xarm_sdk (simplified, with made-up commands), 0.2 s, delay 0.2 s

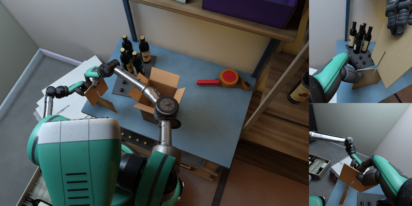R 361 298 289, -24 12 -96, 15 99 9, 0, tips 17 41 124, 24 54 125, 9 52 124, -10 42 56, -22 42 51. L 364 355 140, 0 -76 -65, -100 6 -6, 0, tips 14 -41 123, 17 -52 125, 5 -52 125, -10 -43 56, -22 -42 51. Base. Camera -61 -300 1448, 34 21 -92, 36 -93 -8
right.set_servo_cartesian([361.0, 297.9, 289.1, 174.9, -15.0, 172.9])
right.set_gripper_position(0)
right.move_thumb(17.4, 40.8, 123.6)
right.move_index(24.1, 53.8, 125.4)
right.move_middle(8.7, 52.1, 124.0)
right.move_ring(-9.9, 42.5, 55.8)
right.move_little(-21.8, 41.7, 50.5)
left.set_servo_cartesian([364.3, 354.6, 139.5, -174.4, -49.6, -97.4])
left.set_gripper_position(0)
left.move_thumb(13.5, -40.5, 123.3)
left.move_index(17.0, -52.5, 125.1)
left.move_middle(4.8, -52.4, 124.7)
left.move_ring(-10.2, -42.8, 55.6)
left.move_little(-22.1, -42.2, 50.8)
base.move(0.0, 0.0, 0.0)

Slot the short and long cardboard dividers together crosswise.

right.set_servo_cartesian([361.1, 298.5, 260.5, 174.9, -14.9, 172.8])
right.move_thumb(22.2, 67.4, 110.5)
right.move_index(20.6, 40.6, 119.5)
right.move_middle(5.3, 40.5, 117.4)
right.move_ring(-10.2, 41.9, 56.0)
right.move_little(-21.1, 40.9, 50.9)
left.set_servo_cartesian([363.5, 354.5, 137.0, -174.9, -49.5, -97.1])
left.move_thumb(18.5, -64.5, 112.3)
left.move_index(19.0, -35.5, 117.1)
left.move_middle(5.0, -41.7, 119.3)
left.move_ring(-10.6, -42.3, 56.1)
left.move_little(-21.7, -42.2, 50.8)
base.move(-0.1, -0.1, 0.0)
